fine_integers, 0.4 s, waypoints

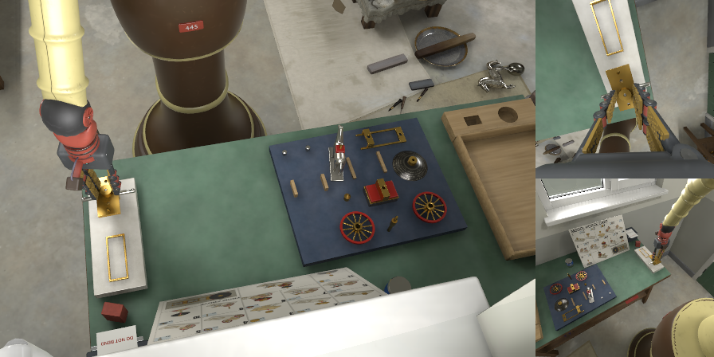R 558 -267 107, 0 0 -100, -28 -96 0, 33. Camera 1151 -96 1126, -46 16 -88, 26 97 4
55777,-26661,10653,-31105,4400,60,3275

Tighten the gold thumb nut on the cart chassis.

55801,-26804,10666,-31103,4385,59,3275
